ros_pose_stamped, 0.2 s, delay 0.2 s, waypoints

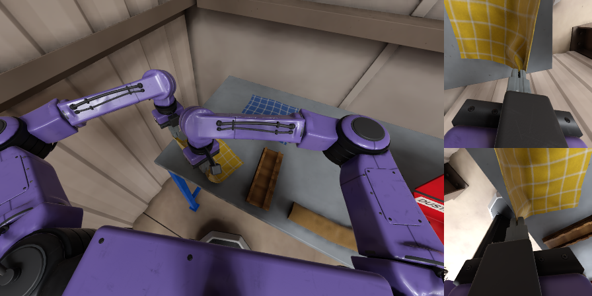R 353 109 118, -3 3 -100, 74 -67 -4, 2. L 484 252 118, -3 2 -100, -74 67 4, 2. Base. Head 9 56. Camera 120 12 600, 55 8 -83, 15 -99 0
right_pose: {position: {x: 0.3535, y: 0.1090, z: 0.1182}, orientation: {x: -0.914, y: -0.406, z: 0.008, w: 0.018}}
right_gripper: {position: 0.0020}
left_pose: {position: {x: 0.4835, y: 0.2524, z: 0.1181}, orientation: {x: 0.404, y: -0.914, z: -0.016, w: 0.008}}
left_gripper: {position: 0.0024}
base: {forward: 0.0000, left: 0.0000, turn_left: 0.000}
head: {pan: 0.151, tilt: 0.978}

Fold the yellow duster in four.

right_pose: {position: {x: 0.3883, y: 0.0767, z: 0.1066}, orientation: {x: -0.913, y: -0.401, z: 0.031, w: 0.069}}
right_gripper: {position: 0.0031}
left_pose: {position: {x: 0.5174, y: 0.2201, z: 0.1078}, orientation: {x: 0.404, y: -0.912, z: -0.068, w: 0.030}}
left_gripper: {position: 0.0031}
base: {forward: 0.0000, left: 0.0000, turn_left: -0.001}
head: {pan: 0.151, tilt: 0.976}
